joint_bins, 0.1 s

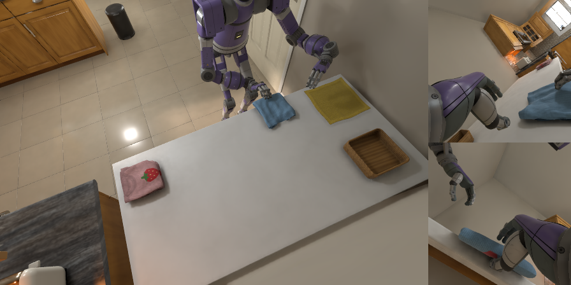R joints 33 15 -71 83 -109 -80 116, 427 4 820, 98 -2 -21, 21 0 98, 46, tips 15 17 124, 21 77 125, 4 78 125, -13 78 121. L joints 36 30 7 101 96 -64 -59, 518 188 932, 38 -55 -74, -42 61 -67, 48, tips 15 -15 125, 21 -78 125, 4 -78 125, -12 -79 122. Torso joints 423. Base. Camera 1088 -532 1833, -46 11 -88, 39 92 -9

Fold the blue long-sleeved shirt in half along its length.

128 128 128 128 128 128 128 111 128 125 128 128 129 128 128 128 128 128 131 128 128 128 128 128 128 128 128 127 128 128 128 128 128 128 128 128 128 128 128 128 128 128 128 128
